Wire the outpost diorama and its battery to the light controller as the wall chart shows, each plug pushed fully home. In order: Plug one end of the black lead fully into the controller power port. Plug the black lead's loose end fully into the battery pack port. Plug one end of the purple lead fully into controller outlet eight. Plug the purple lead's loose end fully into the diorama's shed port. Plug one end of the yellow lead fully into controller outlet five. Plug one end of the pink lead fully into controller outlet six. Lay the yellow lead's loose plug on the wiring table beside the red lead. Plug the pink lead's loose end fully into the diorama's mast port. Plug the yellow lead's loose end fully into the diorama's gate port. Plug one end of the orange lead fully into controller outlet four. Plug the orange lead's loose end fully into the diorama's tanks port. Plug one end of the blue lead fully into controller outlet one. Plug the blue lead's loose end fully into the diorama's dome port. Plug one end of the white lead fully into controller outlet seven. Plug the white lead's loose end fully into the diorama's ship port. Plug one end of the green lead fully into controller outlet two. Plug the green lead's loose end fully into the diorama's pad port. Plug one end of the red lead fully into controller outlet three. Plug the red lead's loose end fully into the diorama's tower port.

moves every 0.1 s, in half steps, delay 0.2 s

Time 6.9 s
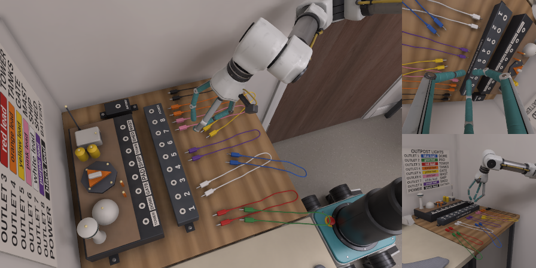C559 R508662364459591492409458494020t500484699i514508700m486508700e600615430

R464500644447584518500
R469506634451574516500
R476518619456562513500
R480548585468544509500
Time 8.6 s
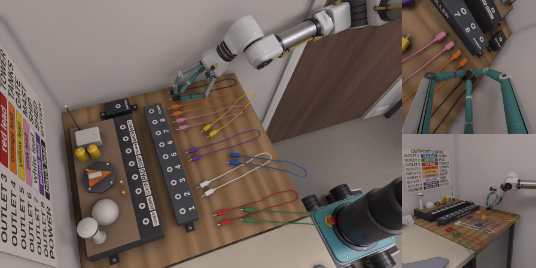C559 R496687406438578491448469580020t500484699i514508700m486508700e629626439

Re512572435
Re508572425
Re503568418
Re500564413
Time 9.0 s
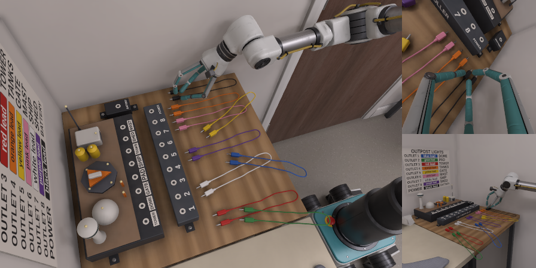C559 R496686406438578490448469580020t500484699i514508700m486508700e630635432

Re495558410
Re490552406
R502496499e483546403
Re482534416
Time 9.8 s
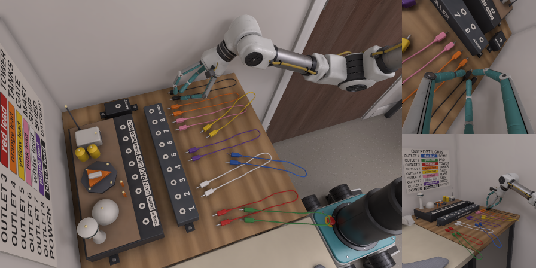C559 R496686406438578490448469580020t500484699i514508700m486508700e629654402

hold
hold
R499506506501492502500
R493518512499486503500
R488526511499488503500
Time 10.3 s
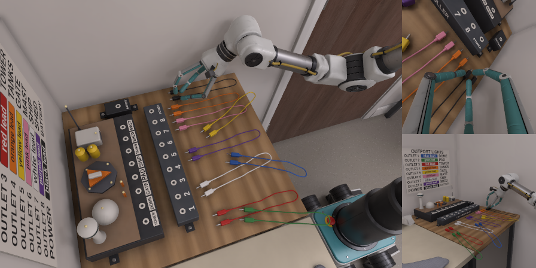C559 R496687406438578490448469580020t500484699i514508700m486508700e629654402

R487526502
R489516495500498500500
R494508494
hold
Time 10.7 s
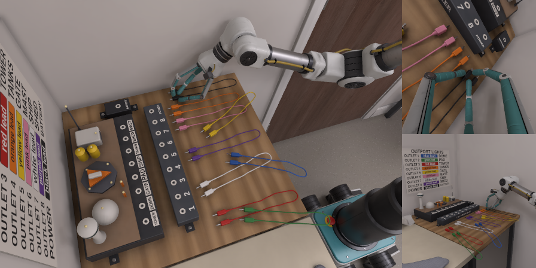C559 R493692407438577486444469576020t500484699i514508700m486508700e628653404

R501500497
hold
Rt500504501i495497500m505497500
hold
Rt500504500i495497500
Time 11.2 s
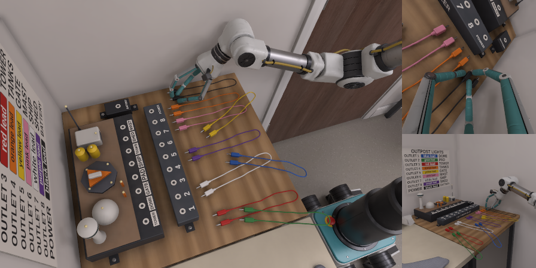C559 R493692407438577486443468576019t500484699i514508700m486508700e627653403

Rt500499500i495497500m500500499
Ri495497499
Rt500499500i499500500
Rt500505498i494497497m507495498
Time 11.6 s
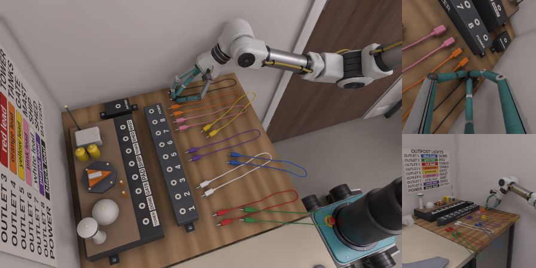C559 R493692407438577486443469576011t500487700i508504700m489507700e627653403

Rt500509498i490495496m511493497
Rt500508498
Rt500508497i489494496m510493496
Rt500508497m510492496
Rm510492495
hold
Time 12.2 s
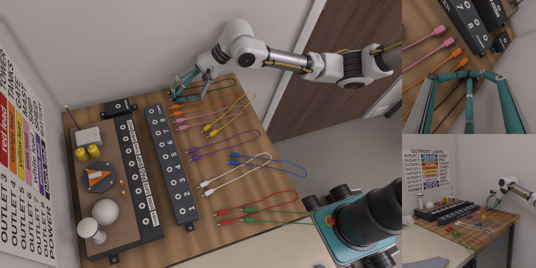C559 R492692407438577486443468576007t500489699i507504699m491507700e627653403

hold
R504494499
R504490499501500497500
hold
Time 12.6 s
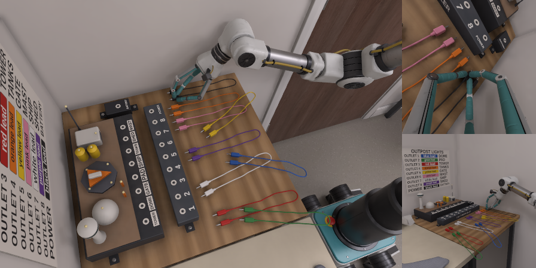C559 R492692407438577486444468576007t500489699i506503699m491507699e627653403

R502492499t500507498i495497498m508492496
Rt500506499i498499500m507492497
Ri499499500
Rt500506498
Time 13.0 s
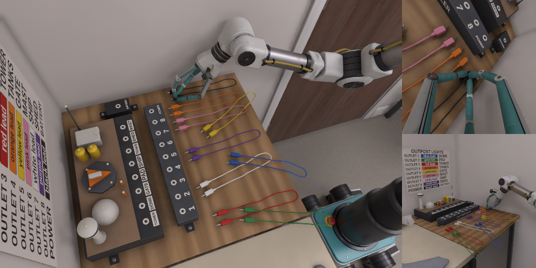C559 R493691407439578486443469576005t500489699i504502698m491507699e627652404

hold
hold
R502494499m506491496
hold
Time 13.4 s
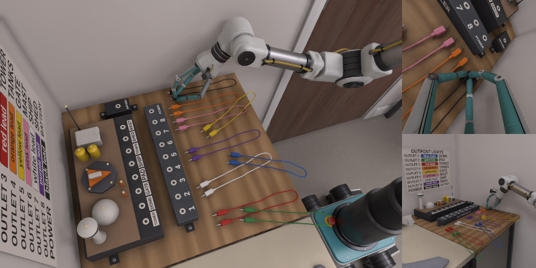C559 R493691407439578486443469576006t500488700i504502699m491507699e626652404

hold
hold
R503486498t500508497i497498499m509490496
R503474498501498502500t500513495i492495496m514487493
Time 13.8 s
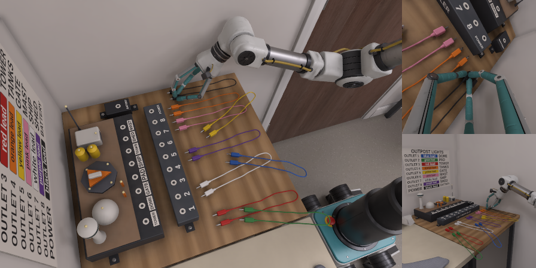C559 R493691407439578486443469576006t500488699i504502699m490506699e626652404

R503470498t500514495i491495496m515486493
R502470499
R502472499i493496497m515485492
R502472499
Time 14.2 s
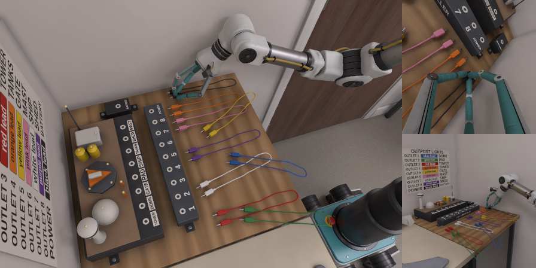C559 R493688407439578486443468576004t500489699i503501698m491506699e626652404

R503480498
hold
R502494499
R502496499i494496498m515484492
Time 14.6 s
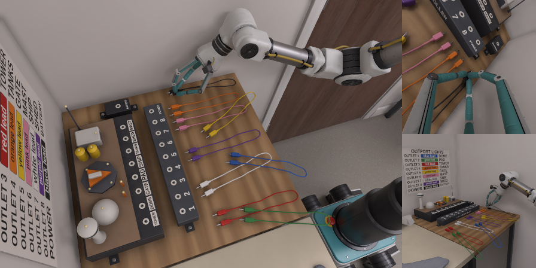C559 R493684407439578486443468575004t500489699i503501698m491506699e625651405

hold
R503494498
R502478496i495497498
R501454494503498501500
